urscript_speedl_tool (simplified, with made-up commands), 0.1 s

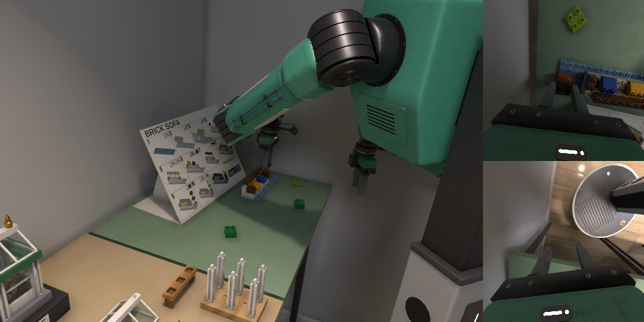R 432 526 1112, 1 100 0, 3 0 -100, 50. L 140 546 1323, 1 100 0, -39 0 -92, 31. Base. Camera 608, 3 38 92, 100 -7 0

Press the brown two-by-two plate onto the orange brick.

right: speedl(in_tool([0.000, 0.000, 0.000, 0.00, 0.00, 0.00]), a=5)
right: rq_move(140)
left: speedl(in_tool([-0.001, -0.001, 0.041, 0.00, 0.00, 0.00]), a=5)
left: rq_move(207)
set_base([0.000, 0.000, 0.00])
